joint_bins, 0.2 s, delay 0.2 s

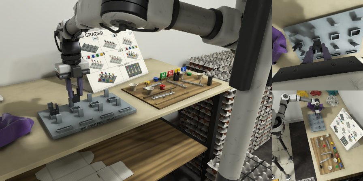R joints -89 106 109 88 73 72 -5, 618 420 93, 0 0 -100, 21 -98 0, 28. Torso joints 650. Base. Camera -153 518 423, 84 -38 -39, -41 -91 1

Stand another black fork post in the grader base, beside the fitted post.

128 127 129 128 129 127 128 45 128 128 128 128
